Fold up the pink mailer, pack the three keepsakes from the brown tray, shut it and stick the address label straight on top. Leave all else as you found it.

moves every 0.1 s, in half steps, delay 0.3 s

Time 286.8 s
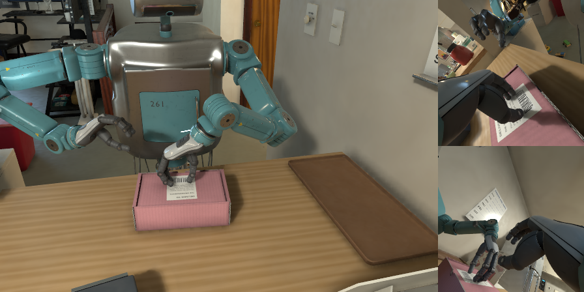C528 R437603451589534471529407479040t515519625i524574625m506575625e328577489 L473626438500600500599500512034t516478624i521429625m504429625e542608484

L508510460t498500500
L506510479t497500501
Lm500498501
hold
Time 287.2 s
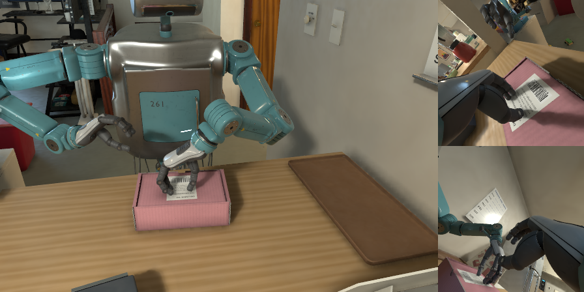C528 R437603451589534471529407479040t515519625i524574625m506575625e328577489 L474625428500600500599500512033t517478624i521429625m504429625e538604480

Lt496501500m500498501
L505492498t495507500i500496500m500493501
L510456497t495512499i500492500m500488500
R500500500 L525430501t499510500
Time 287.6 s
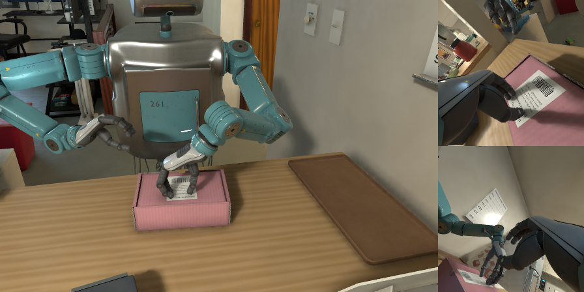C528 R437603451589534471529407479040t515519625i524574625m506575625e328577489 L475625426500600500599500513032t517476625i521428625m504429625e538603479

L550432507t502504500m500497500
L573446511m500501500
L581452510
L583454511
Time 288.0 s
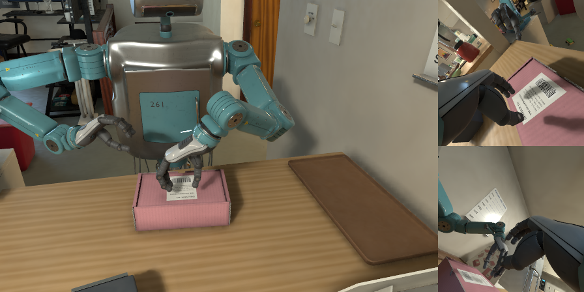C528 R437603451589534472529407479040t515519625i524574625m506575625e328577489 L477617426501600499599500513050t512486624i521422626m504419626e539599478

L583454511e548470515
L565466508
L533484503
hold
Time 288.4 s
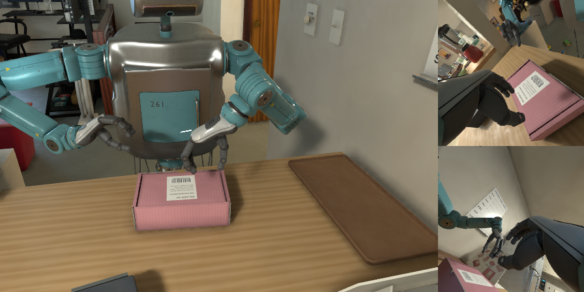C528 R437603451589534472529407479040t515519625i524574625m506575625e328577489 L494606428500600499599500513051t515486625i521421625m504420626e549594480

hold
hold
hold
hold
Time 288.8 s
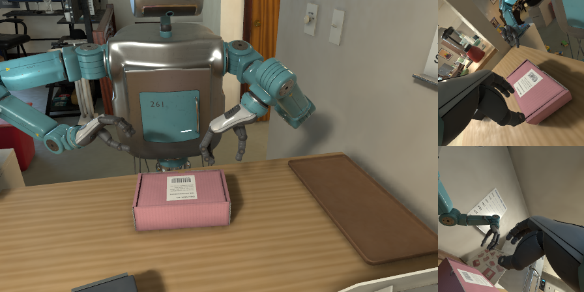C528 R437603451589534471529407479040t515519625i524574625m506575625e328577489 L502602429500600499599500513051t515486625i521421625m504420626e553591482

hold
hold
hold
hold
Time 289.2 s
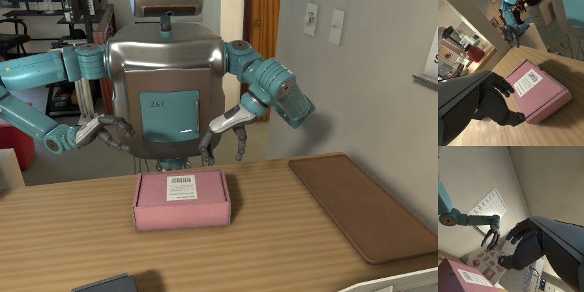C528 R437603451589534472529407479040t515519625i524574625m506575625e328577489 L502602429500600499599500513051t515486625i521421625m504420626e553591482

hold
hold
hold
hold
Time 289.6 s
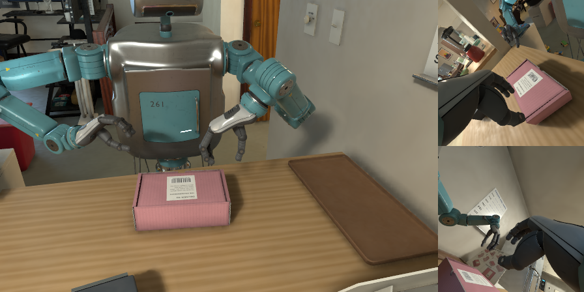C528 R437603451589534472529407479040t515519625i524574625m506575625e328577489 L502602429500600499599500513051t515486625i521421625m504420626e553591482

done
